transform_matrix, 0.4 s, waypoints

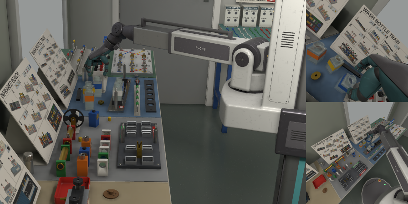R 762 -184 118, 0 0 -100, 96 29 0, 56, tips 14 12 122, 24 83 123, 7 83 123, -8 32 78, -18 32 70. Base. Camera -21 1790 849, 23 -90 -38, -96 -26 3
matrix: -0.294 0.956 -0.004 0.762 0.956 0.294 -0.002 -0.184 -0.001 -0.004 -1.000 0.118; gripper: 0.056; thumb: 0.014 0.012 0.122; index: 0.024 0.083 0.123; middle: 0.007 0.083 0.123; ring: -0.008 0.032 0.078; little: -0.018 0.032 0.070
base: 0.000 0.000 0.000

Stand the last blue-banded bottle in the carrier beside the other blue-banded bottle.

matrix: -0.293 0.956 -0.001 0.759 0.956 0.293 -0.003 -0.184 -0.003 -0.002 -1.000 0.074; thumb: 0.015 0.012 0.122
